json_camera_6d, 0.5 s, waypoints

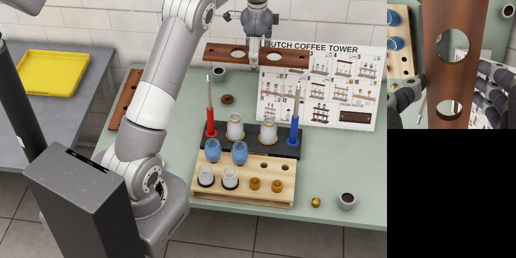R 201 -244 1707, 7 66 75, 20 -74 64, 74, tips 0 -51 176, 30 47 178, 0 47 178, -30 47 178. Base. Camera 1451, -7 -67 -74
{"arm": {"position": [0.201, -0.244, 1.707], "rotation": [-0.978, -0.102, 0.181, 0.196, -0.744, 0.639], "gripper": 0.074, "thumb": [0.000, -0.051, 0.176], "index": [0.030, 0.047, 0.178], "middle": [0.000, 0.047, 0.178], "ring": [-0.030, 0.047, 0.178]}, "base": [0.000, 0.000, 0.000]}

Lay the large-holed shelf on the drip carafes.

{"arm": {"position": [0.186, -0.187, 1.665], "rotation": [-0.978, -0.102, 0.183, 0.197, -0.745, 0.638], "gripper": 0.059, "thumb": [0.000, -0.026, 0.171], "index": [0.030, 0.034, 0.176], "middle": [0.000, 0.033, 0.176], "ring": [-0.030, 0.033, 0.176]}, "base": [0.000, 0.000, 0.000]}
